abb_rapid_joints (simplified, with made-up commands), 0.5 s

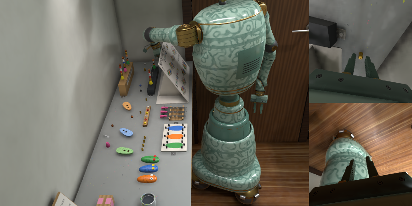R joints 6 36 -79 45 -81 27 -156, 52 -325 470, -23 30 -93, -80 -60 1, 30. L joints 85 11 -112 46 137 -80 103, 564 106 830, -17 -20 -97, 79 -62 -1, 26. Torso joints 341. Base. Camera -1175 1123 1866, 73 -38 -56, -53 -84 -11
T_ROB_R: MoveAbsJ [6.4,35.6,-78.6,44.5,-81.1,26.6,-156.1], v10, fine, tool0;
T_ROB_R: g_MoveTo 30.1;
T_ROB_L: MoveAbsJ [85.3,11.0,-111.6,45.7,137.5,-79.6,103.1], v10, fine, tool0;
T_ROB_L: g_MoveTo 26.1;
Set_torso [340.8];
Set_base [0.0,0.0,0.0];

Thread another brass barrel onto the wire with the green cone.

T_ROB_R: MoveAbsJ [6.4,35.5,-78.5,44.5,-81.0,26.7,-156.2], v10, fine, tool0;
T_ROB_L: MoveAbsJ [84.0,10.2,-111.3,43.7,137.0,-79.2,101.8], v20, fine, tool0;
Set_base [-0.1,-0.2,0.0];
